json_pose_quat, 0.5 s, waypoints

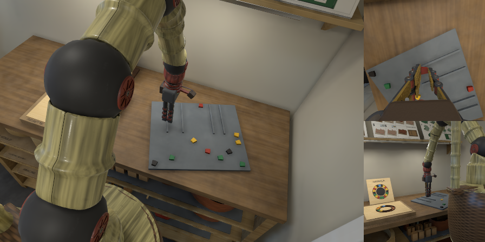R 616 132 960, -1 0 -100, 98 17 -1, 21. Base. Camera -10 -185 1768, 60 24 -76, 49 -86 11
{"arm": {"position": [0.616, 0.132, 0.960], "rotation": [0.007, -0.642, -0.766, 0.003], "gripper": 0.021}, "base": [0.000, 0.000, 0.000]}

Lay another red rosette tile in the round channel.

{"arm": {"position": [0.535, 0.295, 0.959], "rotation": [0.026, -0.711, -0.702, 0.011], "gripper": 0.017}}
